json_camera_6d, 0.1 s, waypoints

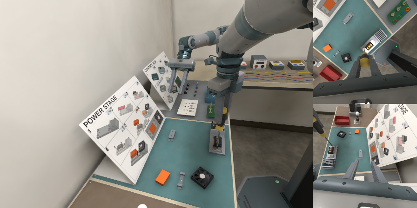R 99 -66 818, -24 97 -7, -86 -18 47, 48. L 241 51 592, 10 85 51, 81 -37 46, 29. Camera 556, -10 -85 -51
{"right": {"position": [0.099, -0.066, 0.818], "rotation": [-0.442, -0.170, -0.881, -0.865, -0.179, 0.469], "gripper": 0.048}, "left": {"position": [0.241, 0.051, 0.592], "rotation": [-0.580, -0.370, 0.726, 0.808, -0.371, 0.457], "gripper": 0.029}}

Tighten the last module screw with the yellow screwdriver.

{"right": {"position": [0.098, -0.066, 0.819], "rotation": [-0.439, -0.177, -0.881, -0.866, -0.179, 0.467], "gripper": 0.048}, "left": {"position": [0.241, 0.050, 0.593], "rotation": [-0.892, -0.150, 0.427, 0.441, -0.500, 0.745], "gripper": 0.018}}
